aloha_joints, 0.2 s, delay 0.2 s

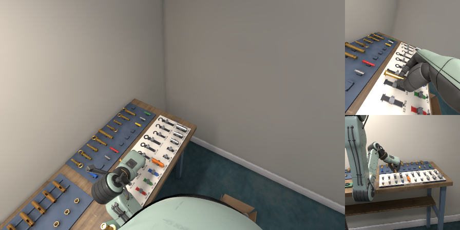R joints -64 -9 133 -37 -98 72, 356 290 73, 14 27 -95, 95 -30 6, 0, tips 20 42 148, 22 69 150, 8 54 75, -13 52 68. Torso joints 663. Base. Camera 104 21 790, 63 18 -76, 27 -96 0
[-1.114, -0.160, 2.326, -0.648, -1.705, 1.262, 0.00, 0.020, 0.042, 0.148, 0.022, 0.069, 0.150, 0.008, 0.054, 0.075, -0.013, 0.052, 0.068, 0.663, 0.000, 0.000, 0.000]

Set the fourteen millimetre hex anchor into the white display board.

[-1.140, -0.174, 2.311, -0.662, -1.716, 1.281, 0.00, 0.023, 0.056, 0.144, 0.024, 0.055, 0.145, 0.008, 0.053, 0.076, -0.013, 0.051, 0.068, 0.663, 0.000, 0.000, 0.000]
